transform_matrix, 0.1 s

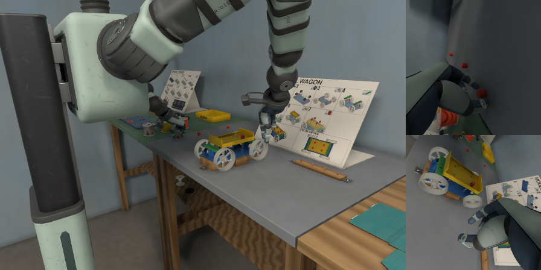R 421 -199 142, 0 0 -100, 55 84 0, 13, tips 12 21 105, 13 57 105, 5 37 62, -9 34 55. L 433 366 15, 12 36 -93, -97 26 -3, 13, tips 13 -21 104, 13 -58 105, 5 -36 62, -9 -34 56. Base. Camera -120 -728 374, 51 81 -28, 84 -54 -4
right matrix: -0.836 0.549 -0.004 0.421 0.549 0.836 0.005 -0.199 0.006 0.002 -1.000 0.142; gripper: 0.013; thumb: 0.012 0.021 0.105; index: 0.013 0.057 0.105; middle: 0.005 0.037 0.062; ring: -0.009 0.034 0.055
left matrix: -0.229 -0.966 0.120 0.433 -0.898 0.257 0.358 0.366 -0.376 -0.026 -0.926 0.015; gripper: 0.013; thumb: 0.013 -0.021 0.104; index: 0.013 -0.058 0.105; middle: 0.005 -0.036 0.062; ring: -0.009 -0.034 0.056
base: 0.000 0.000 0.000

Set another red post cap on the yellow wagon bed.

right matrix: -0.835 0.550 -0.004 0.421 0.550 0.835 0.005 -0.199 0.006 0.002 -1.000 0.142; ring: -0.008 0.034 0.055
left matrix: -0.229 -0.966 0.120 0.433 -0.898 0.257 0.357 0.366 -0.376 -0.026 -0.926 0.016; gripper: 0.010; thumb: 0.013 -0.025 0.104; index: 0.013 -0.054 0.105; middle: 0.006 -0.036 0.063
